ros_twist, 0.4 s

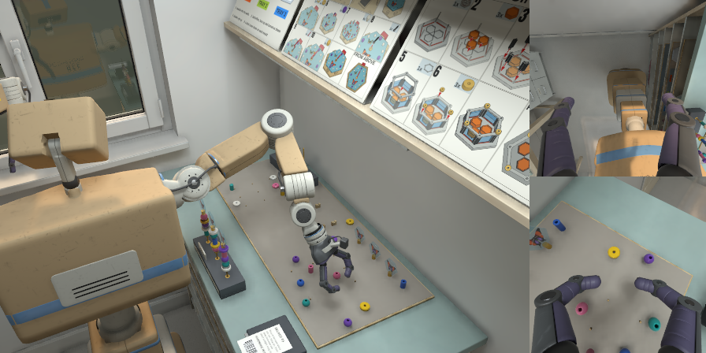R -265 -593 75, -49 -28 -82, -49 87 0, 44, tips 0 -31 131, 0 30 131. L 397 98 320, 0 0 -100, 0 -100 0, 126, tips 0 75 146, 0 -74 147. Base. Camera -953 -87 1001, 77 -32 -56, -42 -91 -5

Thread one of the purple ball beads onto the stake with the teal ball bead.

right_twist: {linear: {x: -0.182, y: 0.071, z: -0.033}, angular: {x: -0.07, y: 0.19, z: -0.43}}
right_gripper: {position: 0.045}
right_thumb: {thumb_x: 0.000, thumb_y: 0.000, thumb_z: 0.000}
right_index: {index_x: 0.000, index_y: 0.000, index_z: 0.000}
left_twist: {linear: {x: -0.001, y: 0.000, z: 0.000}, angular: {x: 0.00, y: 0.00, z: 0.00}}
left_gripper: {position: 0.126}
left_thumb: {thumb_x: 0.000, thumb_y: 0.000, thumb_z: 0.000}
left_index: {index_x: 0.000, index_y: 0.000, index_z: 0.000}
cmd_vel: {linear: {x: 0.000, y: 0.000}, angular: {z: 0.000}}
